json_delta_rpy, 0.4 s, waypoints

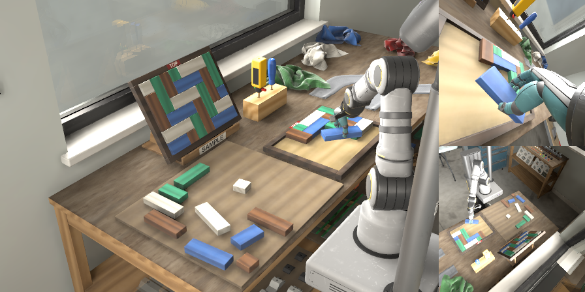R 369 -355 90, -4 -14 -99, 76 -64 6, 36, tips 13 15 104, 18 64 105, 3 64 105. Base. Camera -294 1040 959, 55 -65 -52, -78 -63 -3

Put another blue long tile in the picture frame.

{"arm": {"position": {"x": -30.0, "y": -113.1, "z": 2.6}, "rotation": {"roll": -5.0, "pitch": -5.8, "yaw": 29.7}, "grip": 0.27, "thumb": {"thumb_x": 0.8, "thumb_y": 13.2, "thumb_z": -2.2}, "index": {"index_x": -0.2, "index_y": -8.2, "index_z": -1.2}, "middle": {"middle_x": 0.1, "middle_y": -5.0, "middle_z": -1.1}}, "base": {"forward": 0.0, "left": 0.1, "turn_left": 0.0}}
